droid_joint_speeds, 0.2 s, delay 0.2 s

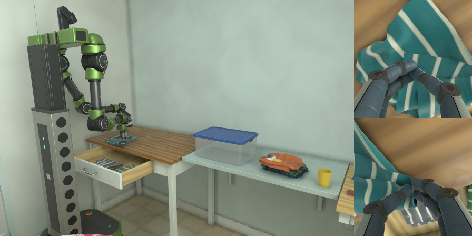R joints -21 -9 103 36 -63 122, 422 -25 825, 8 7 -99, -34 -94 -10, 0, tips 0 -9 146, 12 6 147, -12 6 148. L joints -4 20 68 37 -109 58, 547 116 827, 3 -7 -100, -65 -76 3, 0, tips 0 4 143, 12 -3 146, -12 -3 146. Torso joints 694. Base. Camera -866 -1597 1400, 77 61 -20, 62 -79 -2

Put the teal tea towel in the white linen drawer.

[0.00, 0.00, 0.00, 0.00, 0.00, 0.00, 1.00, 0.000, 0.000, 0.000, 0.000, 0.000, 0.000, 0.000, 0.000, 0.000, -0.06, 0.01, 0.00, -0.07, 0.02, 0.07, 0.94, 0.000, 0.051, 0.005, 0.000, -0.050, 0.005, 0.000, -0.045, 0.005, 0.000, 0.000, 0.000, 0.00]
